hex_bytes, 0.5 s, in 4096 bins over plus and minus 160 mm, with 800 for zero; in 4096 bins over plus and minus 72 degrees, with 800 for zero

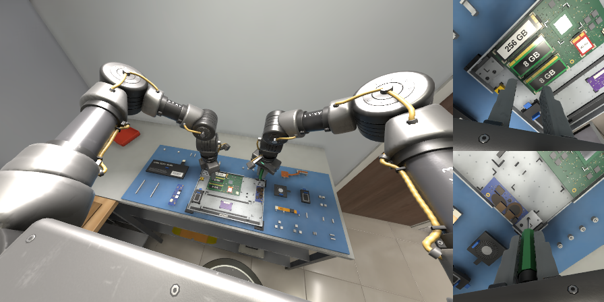R 159 579 381, 0 100 0, -73 0 68, 16. L -68 596 395, 0 100 0, 37 0 -93, 30. Base. Head 14 48. Camera 695, 0 74 67, 100 0 0

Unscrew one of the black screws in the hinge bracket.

8068107BA804802D2FFFF800800800800800800B9D800800800800800
